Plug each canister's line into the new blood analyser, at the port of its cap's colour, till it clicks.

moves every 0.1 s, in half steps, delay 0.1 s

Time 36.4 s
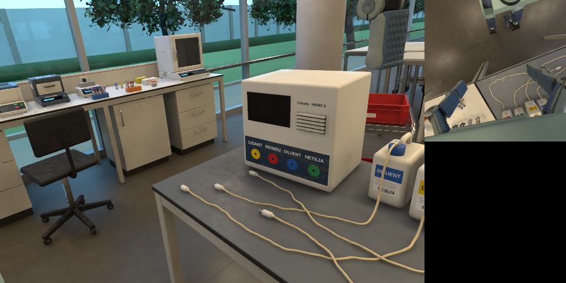C522 R535512283500600499446501584138e450467285

hold
B501501500
B502505500
B505511500
B507516500
B509521500
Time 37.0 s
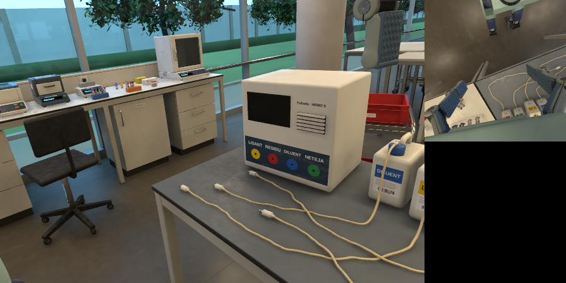C522 R534512286500600499446501584138e450467289

B511525501
B513528501
B515531501
B516534500
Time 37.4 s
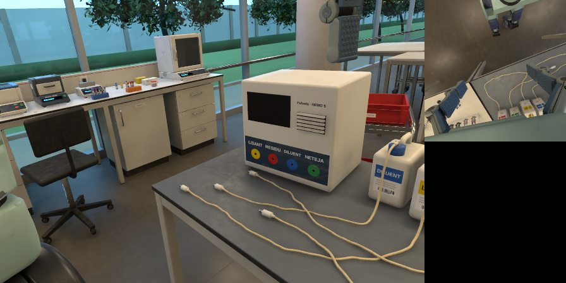C522 R533512298500600499446501584138e448467302

B516536500
B516536500
B517536501
B517536501
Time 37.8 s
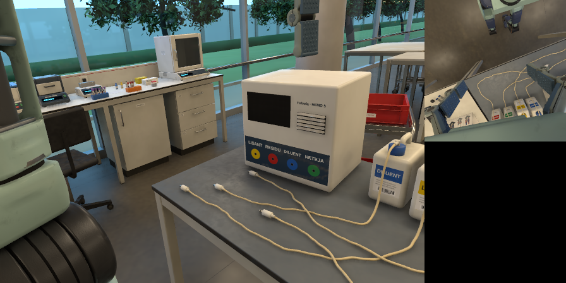C522 R530512315500600499446501584138e445467320

B516535501
B515533500
B514530500
B512527500
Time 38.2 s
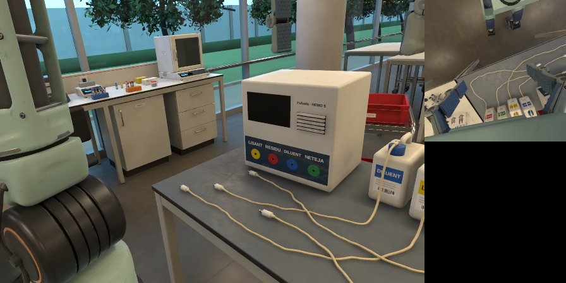C522 R528512332500600499446501584138e443467335

B510522501
B508518501
B506513500
B504509500
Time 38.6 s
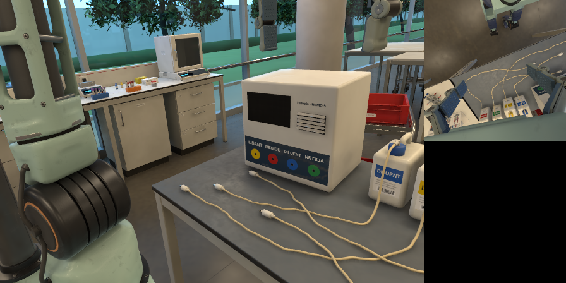C522 R527512342500600499445501584138e442467344

hold
hold
hold
hold
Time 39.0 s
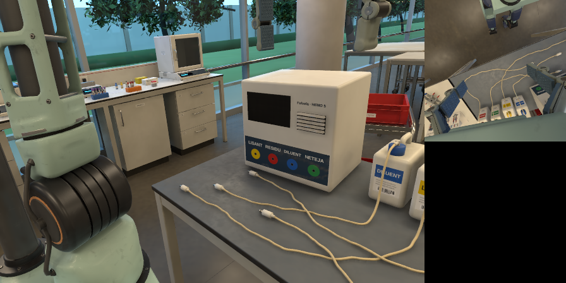C522 R526512343500600499445501584138e442467345

hold
R504506513500498500460
R510512528500494498460
R519524554502486498460
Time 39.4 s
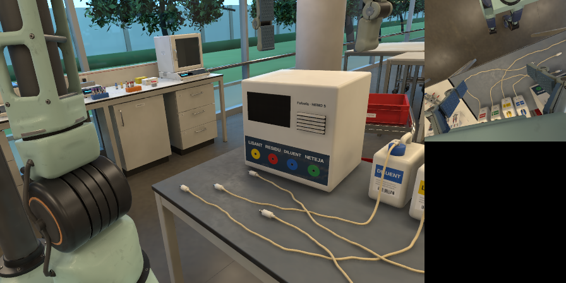C522 R527513345501600499444501583136e442467345

R526534577503478496460
R529542594505470495460
R525548606505466493460
R519554607507464493463
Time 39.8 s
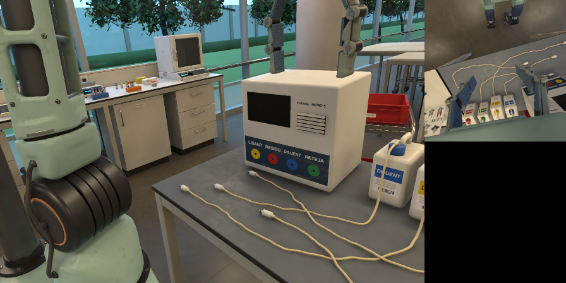C522 R533521363503600502430501572085e446466343

R515558608507464495500
R507562607509464495500
R501564604509464495500
R492566600509464495500
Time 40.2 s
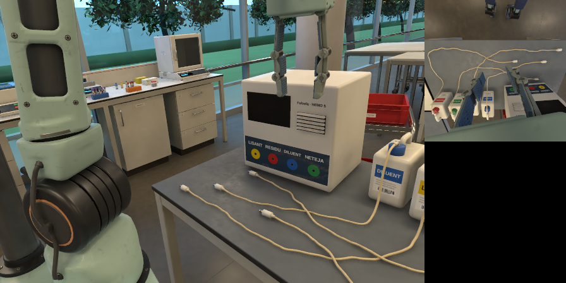C522 R536534386505600507414501551055e454467342

R485568601509464495500
R480568596511466496500
R478570596511464496500
R478572596509464497500e563514500
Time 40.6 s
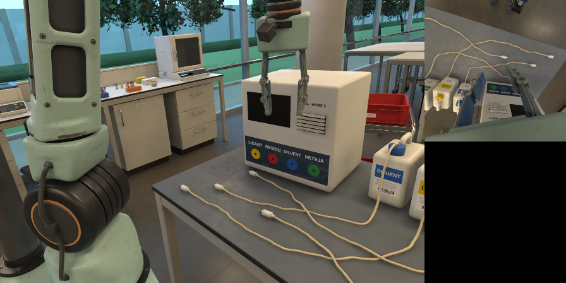C522 R532548407505599514403501526055e463468342

R478572598509464497500e576520505
R478572596510464500500
R476572597510464500500
R478572598510464500500
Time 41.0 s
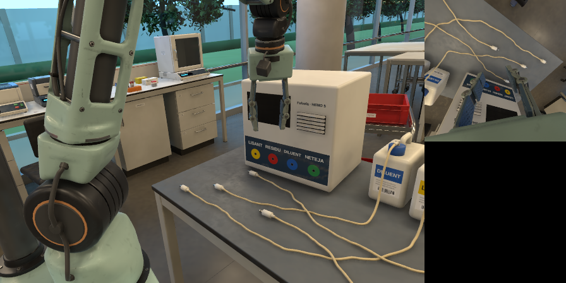C522 R528564428501598521400501499055e481474345

R480572598510464500500
R480572596510464502500
R480572596510464502500
R482572596510464502500
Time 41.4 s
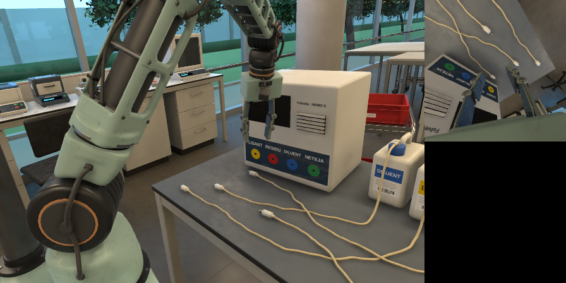C522 R523580449493596526404501472055e498486356

R484574597510466502500
R486578595510466502500
R491582590510466504500
R496592583508470503500
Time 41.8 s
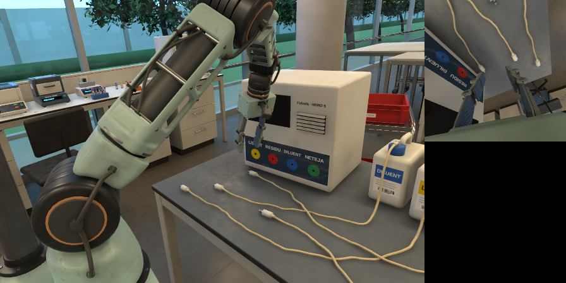C522 R519596470484595528415501448055e510504372

R506596574506476501500
R511588559504486501500
R516574537
R515550519502500498500
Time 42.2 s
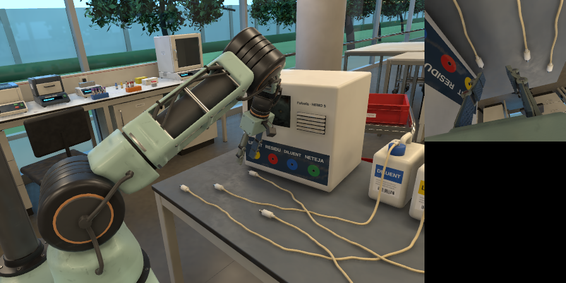C522 R520615485477593527424500435055e514523386

R511528510
R508510503502500498500
hold
hold
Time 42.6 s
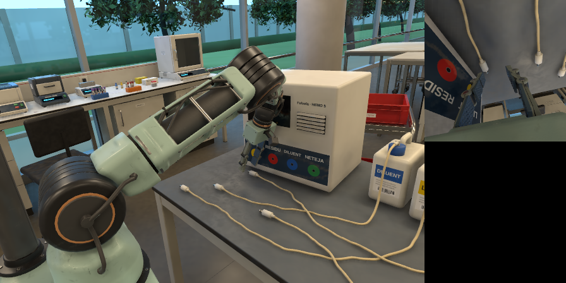C522 R522621487478593528424501435055e514526387

R500500500
R502502502
R511506508
R518516513
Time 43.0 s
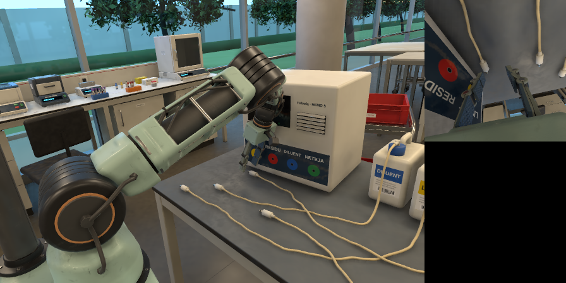C522 R523621487478593529424502435055e514527388

R516540513
R509556508500498500500
R503544505
R502524502
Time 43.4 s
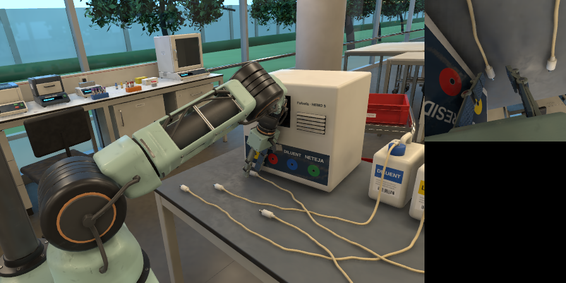C522 R525630489477593528424501434055e514535391

hold
R500502500
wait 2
R500500500500500500460
R500500500500500500460
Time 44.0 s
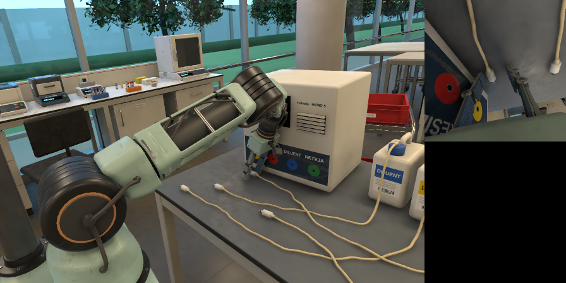C522 R525631489478593528424502435055e514535391

R500500500500500500460
R500500500500500500460
R500500500500500500465
hold
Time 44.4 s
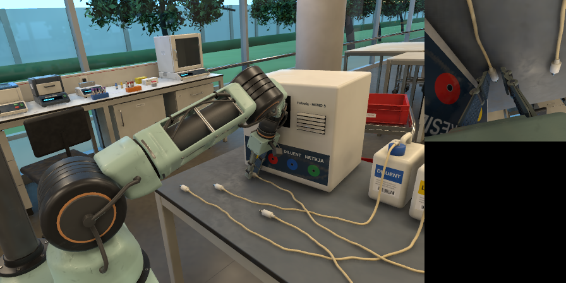C522 R525631489478593528424502435018e514535391

hold
hold
hold
hold
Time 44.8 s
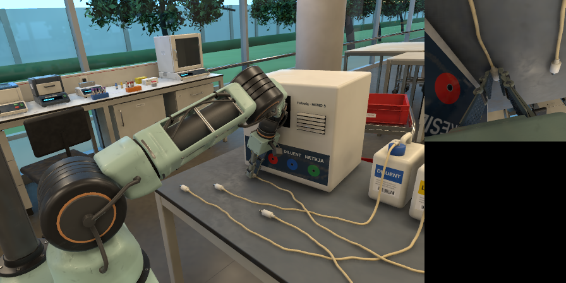C522 R525631489478593528424502435016e514535391

hold
hold
R495490493500502500500e506490489
R488474486500506500500
R480450474500520500500
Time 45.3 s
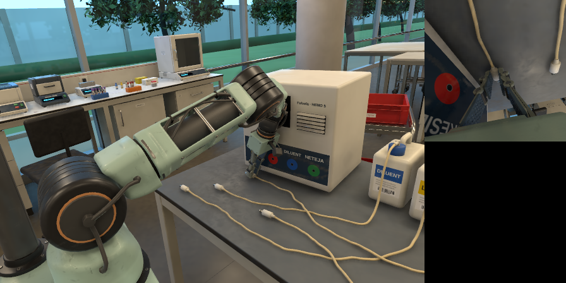C522 R524630488478593529424502435016e515532389

R478436462498538500500
R495436442498554502500
R522448431498562502500
R548474429498564502500
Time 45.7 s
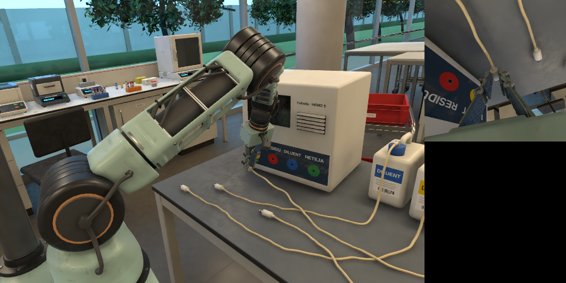C522 R522617479488593534407502463016e511509377

R566492432498566502500
R571500437498564502500
R573500437498564502500
R573500437500566502500
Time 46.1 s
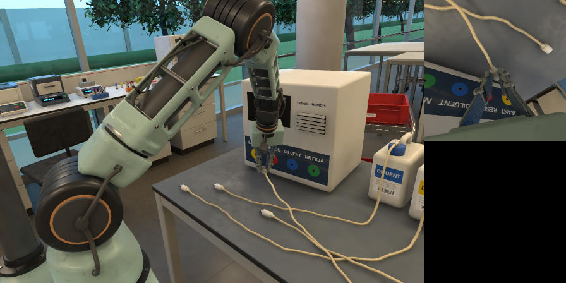C522 R536615464504593536401501511016e505498372

R575500437500566500500
R578500444498566500500
R581500455498562500500
R574500482498544500500
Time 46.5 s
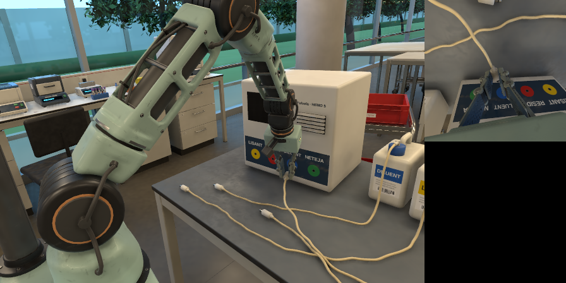C522 R553615451520593530418500557016e499494374

R556500505498524500500
R536502514
R516500513500502498500
R505500505
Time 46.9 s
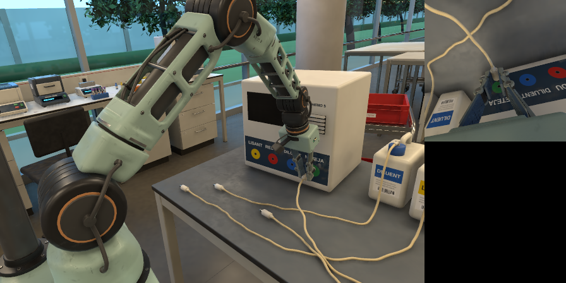C522 R563615451525594525428500570016e501498378

hold
R500500500
hold
hold
R504498503502502500500
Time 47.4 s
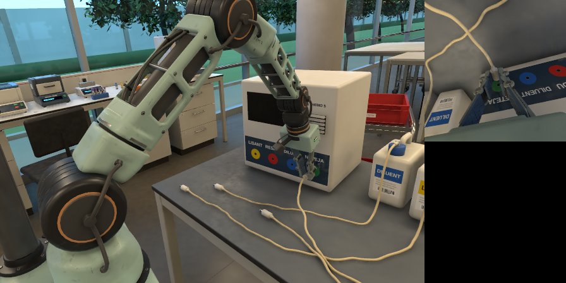C522 R564615451525593525428500570016e501498378

R507496505
R507496505500502500500
R507498507
R509498510
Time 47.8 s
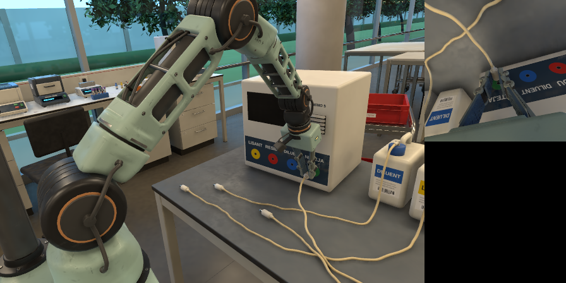C522 R565614452525593526429500570016e501499379

R512500512
R514500514
R515500517502500498500
R513498516
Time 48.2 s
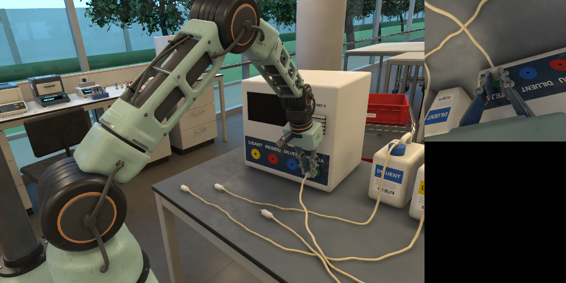C522 R567614454525594525429500571016e502501380

hold
hold
R515498517505500495500
R520498524507500493500
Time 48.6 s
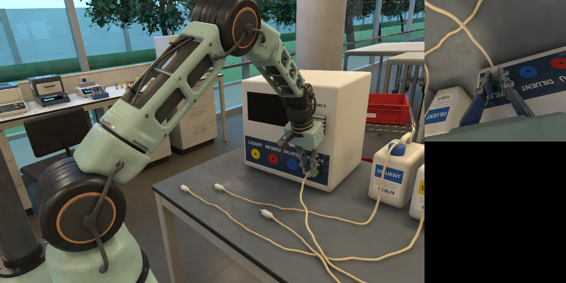C522 R567614455525594525429500571016e503502380

R528498529
R531496534507500493500
R527496531
R526496529
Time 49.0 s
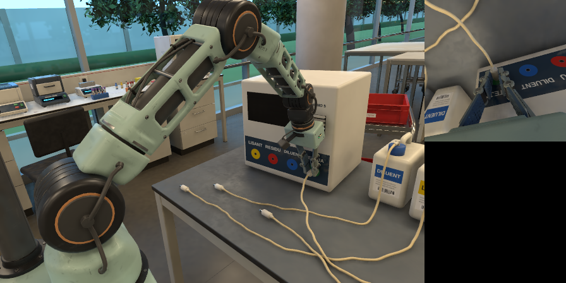C522 R568614456525593525429500571016e503503381

R517496519507500495500
R508496512505500497500
R503498505503500496500
R500498502502500498500
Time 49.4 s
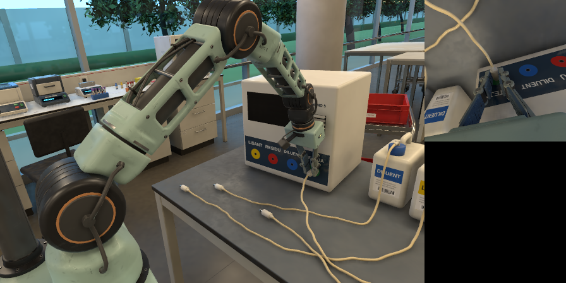C522 R568614456525593525429500571016e503502381

R500498502
hold
hold
R500498502500500498521
hold
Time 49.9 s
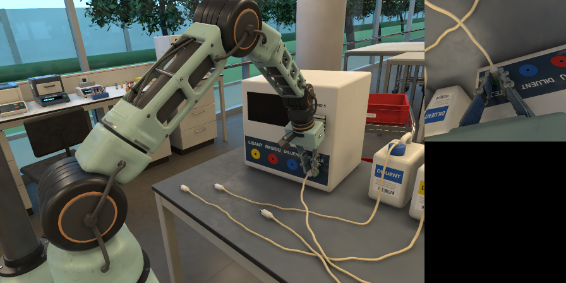C522 R568614456525593525429500571016e503502381

hold
hold
hold
hold
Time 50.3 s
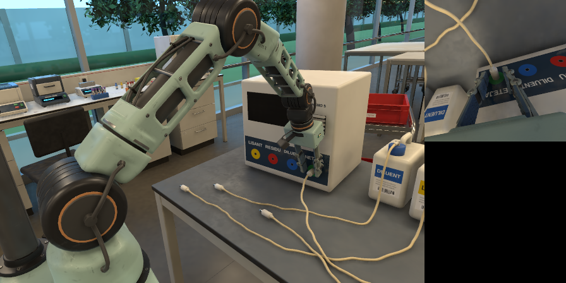C522 R568614456526593526429500570037e502502381

hold
hold
R495488493
R486474486
R470456471500496500500
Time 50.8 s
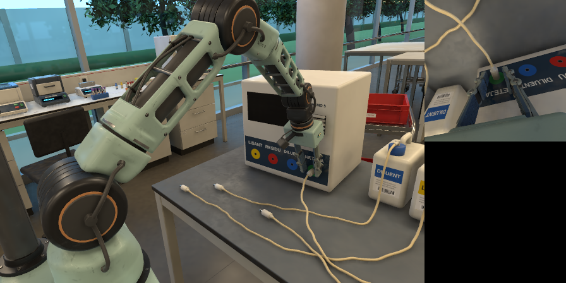C522 R567611454526593526429500570037e501499379

R454448458500486502500
R445456452500466502500e493452422
R441476452500446500500
R441494452500434500500
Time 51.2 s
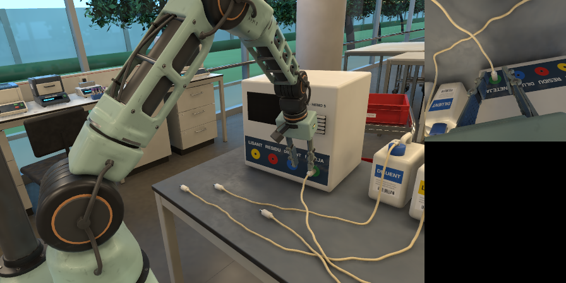C522 R556603445520593531415501552037e498489365

R441500454500432502500
R442504458500434502500
R442506458500434502500
R442510458500434502500
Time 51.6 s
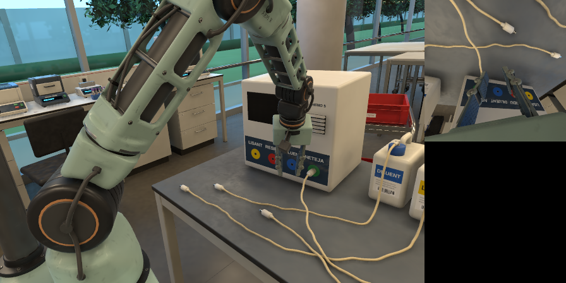C522 R543603436503593536400501505037e503489348

R444518458500432502500
R451534464500432502500
R458548471500436502500
R471558481500446502500
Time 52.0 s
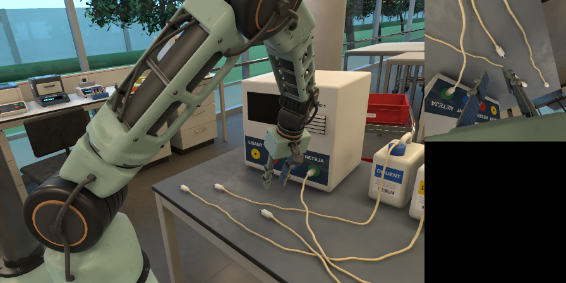C522 R532610428485593533410500457037e511496339

R480560487500458500500
R487548492500476500500
R495528495500490500500
R498510498
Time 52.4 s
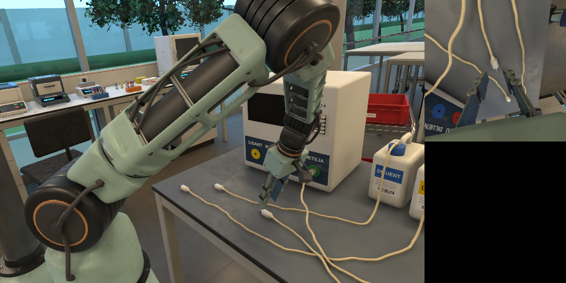C522 R529620426478593529421500439037e518504339

R500502500
hold
hold
R500512500
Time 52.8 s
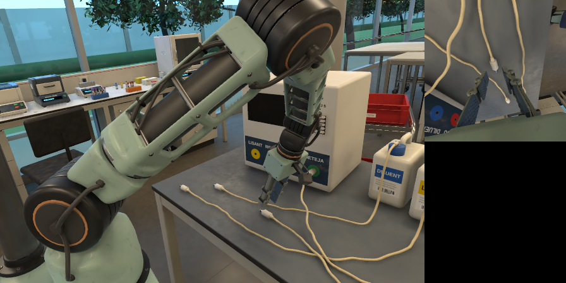C522 R529621426478593529421500439037e518504339

R498528502
R498544502
R500548502
R500538500
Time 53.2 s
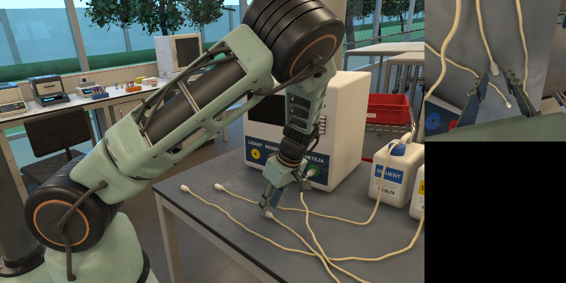C522 R528629426478593529421500439037e520508342

R500520500
R500506500
R500502500
hold
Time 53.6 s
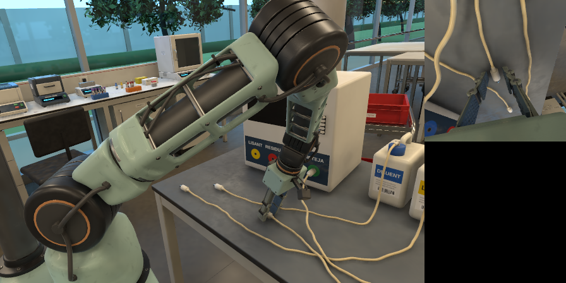C522 R528631426478593529421500439037e521509342

hold
R500500500500500500463
hold
hold
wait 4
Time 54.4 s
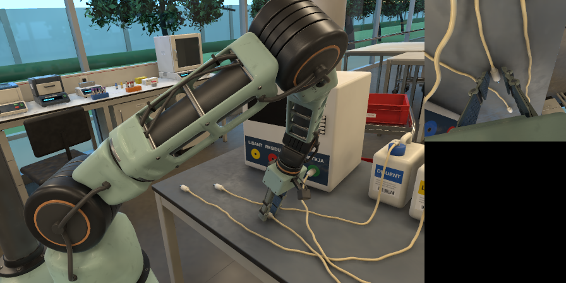C522 R528631426478593529421500439021e521509342

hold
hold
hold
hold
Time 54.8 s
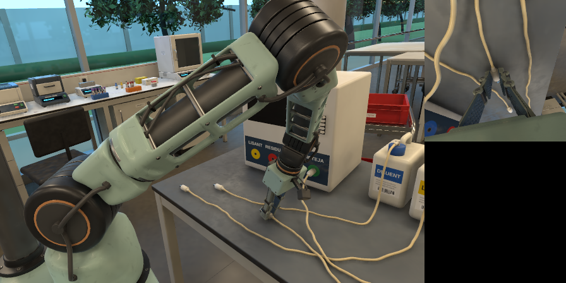C522 R528631426478593529421500439017e521509342

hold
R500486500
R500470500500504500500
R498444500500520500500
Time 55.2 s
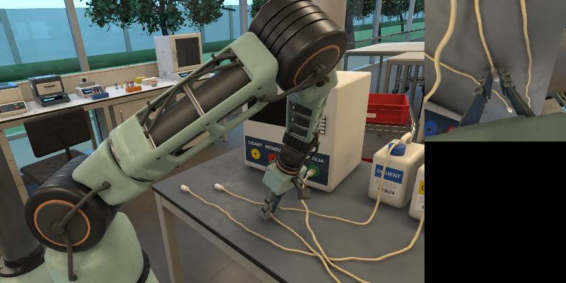C522 R528630426478593529421500439017e520507342

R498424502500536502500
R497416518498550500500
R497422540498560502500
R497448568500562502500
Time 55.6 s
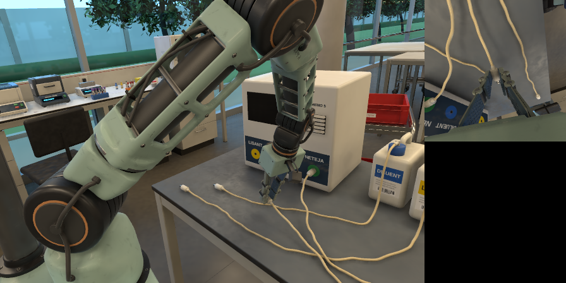C522 R528613429488593534406500466018e507492343

R501472589500564500500
R502492600500564500500
R501498602500564500500
R502500600500566498500
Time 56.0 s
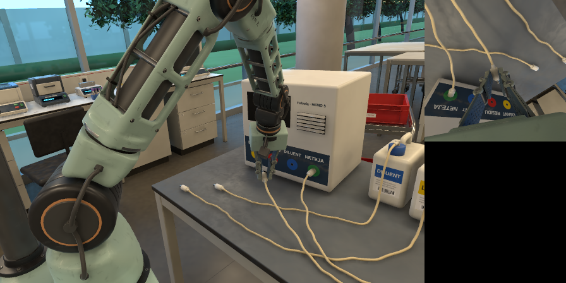C522 R528608448504593535401499513017e496487364

R503502602500566498500
R510510601500564498500
R519522592498560498500
R525532571500542498500
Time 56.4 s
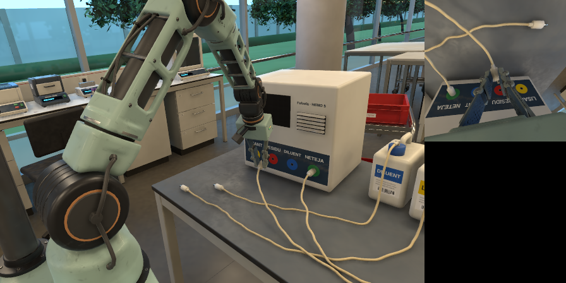C522 R530609469520594529418499557017e483493389

R524534549500522498500
R520524524
R512514510500502500500
hold
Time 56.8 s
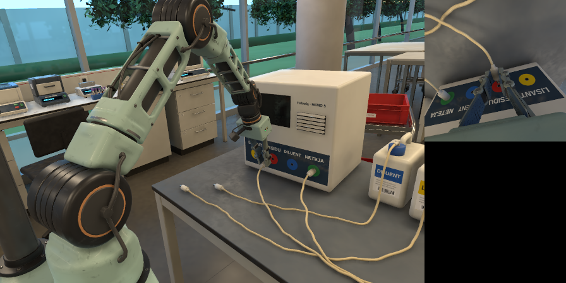C522 R535615479525593526428500569017e483500397

hold
hold
hold
R504502503
R509502506497500504500
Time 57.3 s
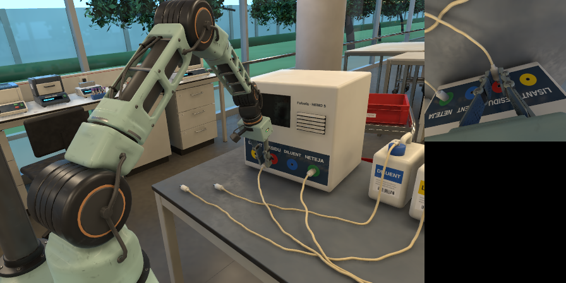C522 R535615479525593526428500569017e484500397

R511500508
R511500510497500504500e518516501
R509500510
R511500510
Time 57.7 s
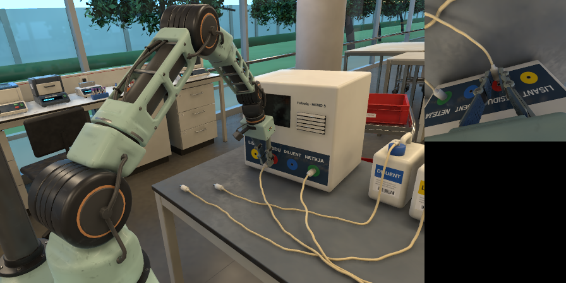C522 R537615481522594524428500569017e487504398

R510500512
R512500512
R516500515
R519498519
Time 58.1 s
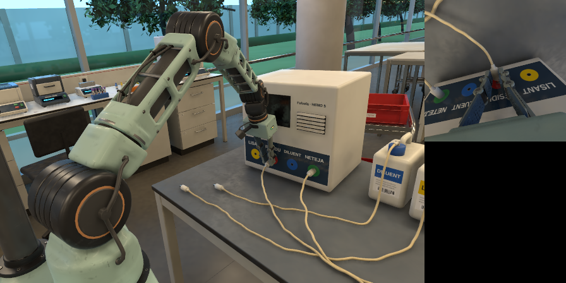C522 R539615483522595523428500569017e489506399

R519500519
hold
R517500519
hold
R517500517
R509500510
